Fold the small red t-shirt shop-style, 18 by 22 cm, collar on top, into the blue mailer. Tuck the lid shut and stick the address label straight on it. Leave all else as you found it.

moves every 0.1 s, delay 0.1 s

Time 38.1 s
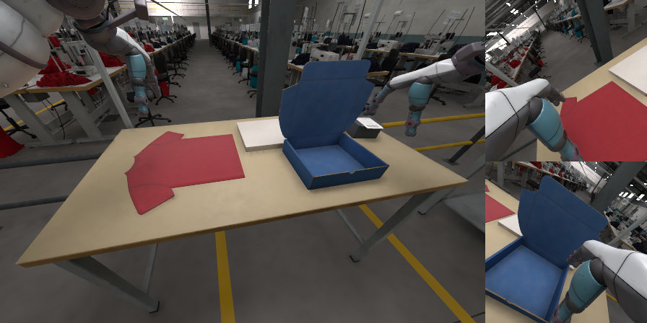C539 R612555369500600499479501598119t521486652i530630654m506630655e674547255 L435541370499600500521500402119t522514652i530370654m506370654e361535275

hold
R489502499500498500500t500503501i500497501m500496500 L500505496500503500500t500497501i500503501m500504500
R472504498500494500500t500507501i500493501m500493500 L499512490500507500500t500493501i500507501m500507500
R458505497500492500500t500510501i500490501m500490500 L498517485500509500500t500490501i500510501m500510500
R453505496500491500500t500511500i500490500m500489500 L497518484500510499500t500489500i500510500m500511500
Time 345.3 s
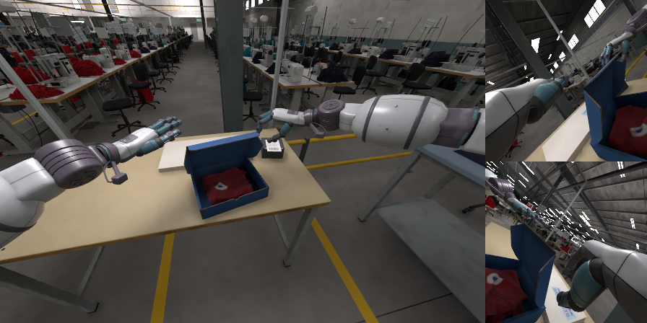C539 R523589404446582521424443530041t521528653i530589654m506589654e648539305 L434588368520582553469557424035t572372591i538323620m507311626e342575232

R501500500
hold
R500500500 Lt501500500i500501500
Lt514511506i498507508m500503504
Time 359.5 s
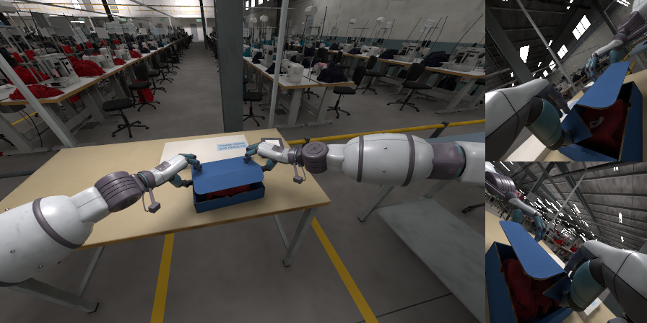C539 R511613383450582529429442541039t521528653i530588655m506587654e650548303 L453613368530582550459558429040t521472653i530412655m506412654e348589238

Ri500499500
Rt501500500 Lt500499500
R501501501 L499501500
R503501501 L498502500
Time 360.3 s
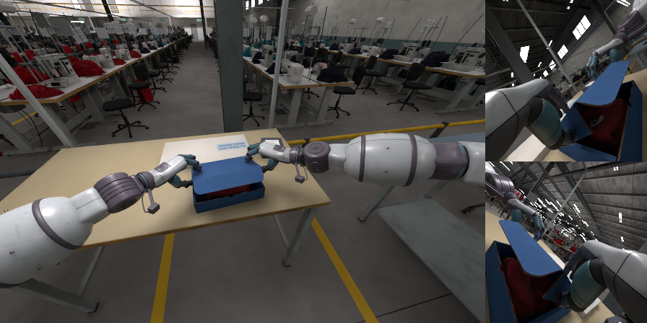C539 R512613383451582529429443541041t521527653i530588655m506588654e651548302 L453614368530582550459558429040t521471653i530411655m506412654e348589237

R507485499t500501500
R506484498i500501500
R503482494501502501500e505480494
R499479489501504502500e502473496
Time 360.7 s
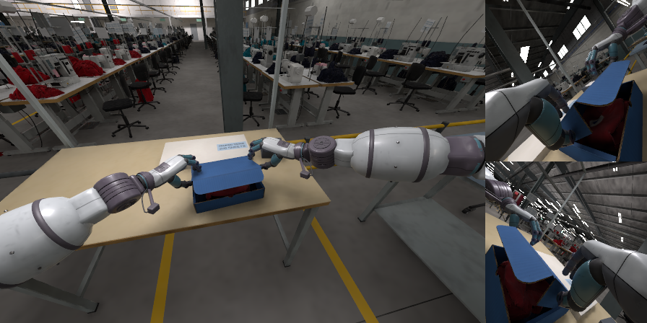C539 R515607382451582529429443542040t521528653i530588655m506588654e652543300 L453614368530581550459558429041t521472653i530411655m506412654e348589237

R497475486501505502500e502468496 Li500502500
R496475486501505502500e500467496 Le500501500
R497477487501505502500e499467496
R495477487502504502500e496466498
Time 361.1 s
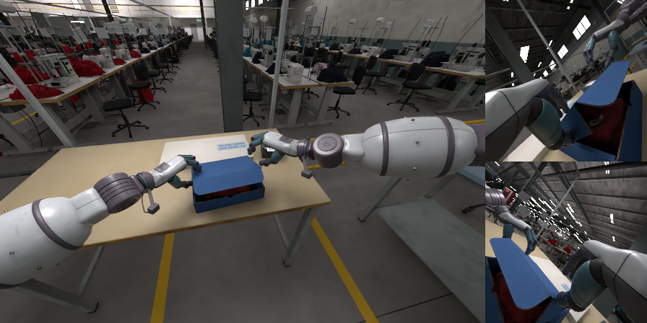C539 R514597377450580534435440545040t521528653i530588655m506588654e654532298 L453614368530581550459558429041t521472653i530411655m506412654e348589237

R488488484501504501500e489467506
R479498481501504501500e483473515
R474501481501504501500e479479520
R473504480501504501500e478486522
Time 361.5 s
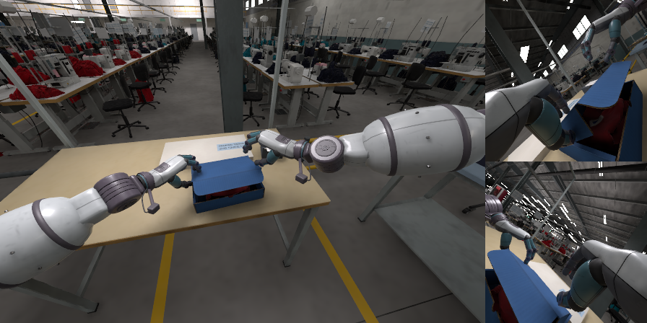C539 R509593370451578539439437548040t521528653i530588655m506588654e650520300 L453615368530582550459558429040t521472653i530412655m506412654e348589237

R474505480501505501500e477491523 Li500499500
R474502480502505501500
R474503480502504501500
R473503480501504502500
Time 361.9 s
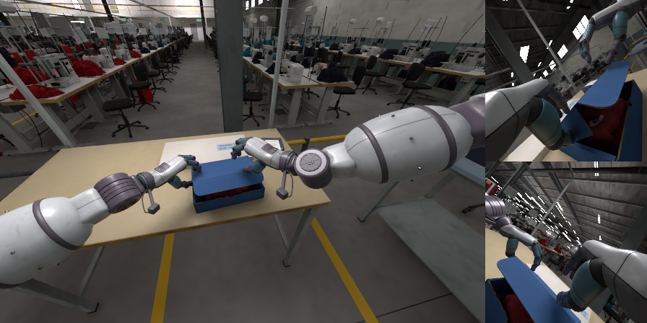C539 R498594362452576544443435551040t521528653i530588655m506588654e640515309 L453615368530582550459558429040t521472653i530412655m506412654e348589237

R473503480501504502500
R475504481501504502500e471503525
R484506488
R495510496
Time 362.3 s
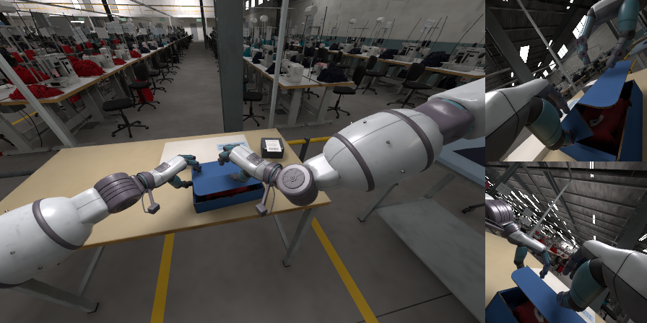C539 R488596354453575547448433553040t521528653i530588655m506588654e628513319 L453614368530582550459558429040t521472653i530411655m506412654e349589237

R500510501501500500500
R501511501
R500510501
R500511501
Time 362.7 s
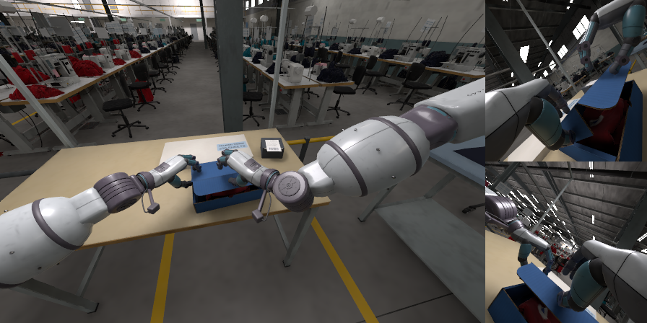C539 R487599354453574548448433553039t521528653i530588655m506588654e625516322 L452614368530582550459558429040t521472653i530411655m506412654e348589237

R500511501
R500510502
R499507501
R499504501
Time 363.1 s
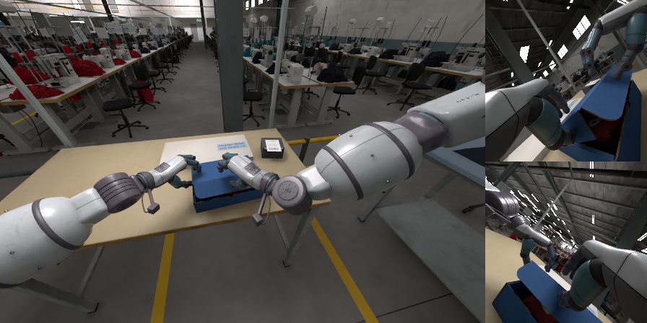C539 R488603354453574548448433553039t521529653i530588655m506588654e624519324 L453614368530582550459558429040t521472653i530411655m506412654e348589237

Rt500498500
hold
L499499501t500502500i500499500m500498500
L496494502t500505500i500495500m500495500
L493489504t500509500i500492500m500492500
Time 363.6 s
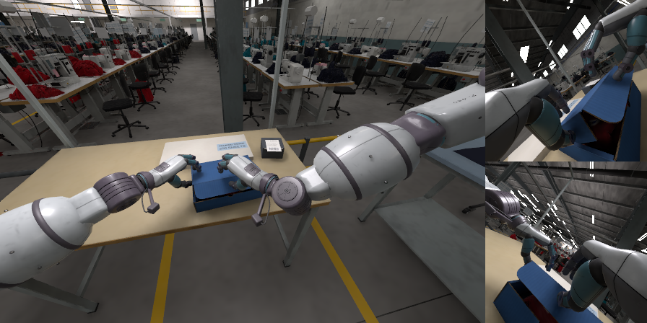C539 R487604354453574548448433553040t521528653i530588655m506588654e623519324 L452614368530582550459558429042t521473653i530411655m506411654e348589237

L492485506t500511500i500490500m500490500
L493486508499501501500t500511500i500489500m500489500
L498491514497504503500t500511500i500489500m500489500
Rt501499501 L505496520495508506500t500508500i500492500m500492500e503477530
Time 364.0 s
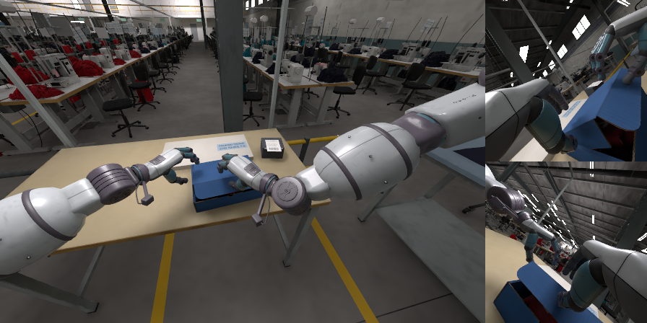C539 R487604354453574548448433553040t521528653i530588655m506588654e623520324 L449609371529582549458557429067t521485653i530398655m506398654e347584239

L509498525494510507500t500505500e507475538
L510499526494510507500e509474539
L508499526494509507500e511475538
Rt500499500 L509499524494509507500
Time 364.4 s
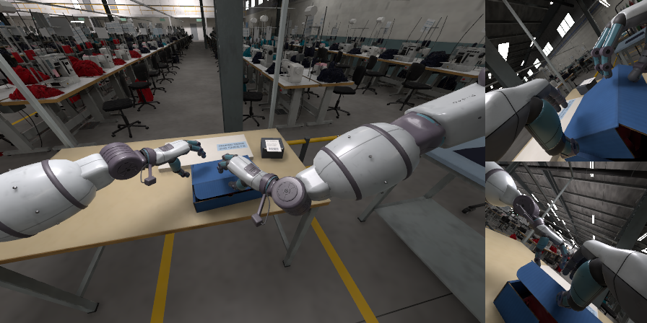C539 R487604354453574548448433553040t522527654i530588655m506588654e623520324 L453609380527589538443546432079t521492653i530392655m506392654e349574252

L509499524494510507500
L509499525494510508500
L510498525494510508500
L511500525493510507500
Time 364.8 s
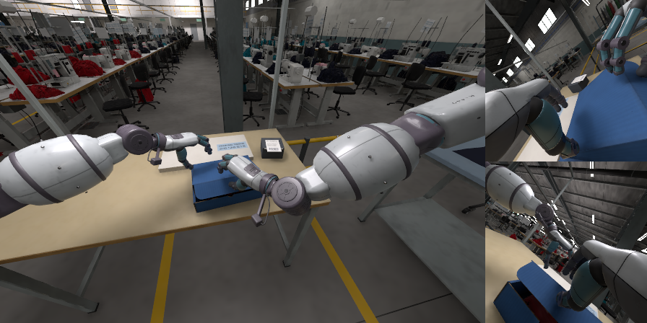C539 R487604354453574548448433553041t522527654i530588655m506588654e623520324 L456608390521594527430534437079t521492653i530392655m506392654e355568268

Rt499500500 L512505526494510507500
L514510527494509508500e532495539
L516514527494509508500e535495539
Rt499500499 L517513528494510508500e539496539
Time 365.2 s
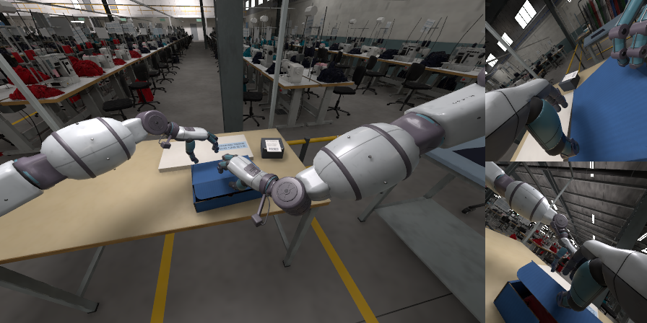C539 R487604354453574548448433553041t522527654i530588655m506588654e623520324 L461611400514598515418520446079t521492653i530392655m506392654e367566283

L516515528494510508500e542498537
L516514529494509508500e546496537
L516514528494509508500e550495536
L516515525495509507500e550495533
